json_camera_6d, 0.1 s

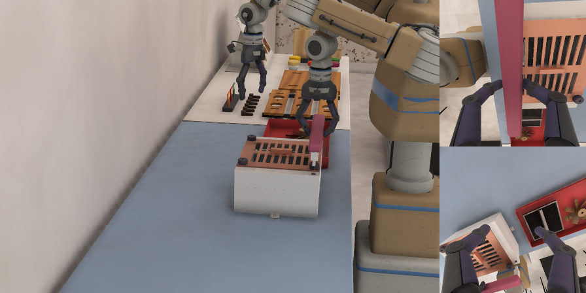R 97 -165 2065, 0 94 34, 61 -27 75, 80, tips 0 -49 146, 0 48 146. L 263 -40 1858, 0 94 35, -99 -6 16, 29, tips 0 23 145, 0 -23 146. Base. Camera 1576, 0 -94 -35
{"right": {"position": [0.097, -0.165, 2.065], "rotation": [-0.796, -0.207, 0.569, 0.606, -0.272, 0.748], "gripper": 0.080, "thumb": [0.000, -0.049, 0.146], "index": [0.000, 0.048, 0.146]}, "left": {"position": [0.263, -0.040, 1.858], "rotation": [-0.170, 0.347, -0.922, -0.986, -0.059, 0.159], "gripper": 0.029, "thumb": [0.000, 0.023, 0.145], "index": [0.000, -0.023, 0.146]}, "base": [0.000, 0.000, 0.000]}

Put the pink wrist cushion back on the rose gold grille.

{"right": {"position": [0.097, -0.165, 2.065], "rotation": [-0.796, -0.208, 0.569, 0.606, -0.274, 0.747], "gripper": 0.080, "thumb": [0.000, -0.049, 0.146], "index": [0.000, 0.048, 0.147]}, "left": {"position": [0.262, -0.036, 1.859], "rotation": [-0.170, 0.347, -0.922, -0.985, -0.058, 0.159], "gripper": 0.014, "thumb": [0.000, 0.014, 0.143], "index": [0.000, -0.009, 0.142]}, "base": [0.000, 0.000, 0.000]}
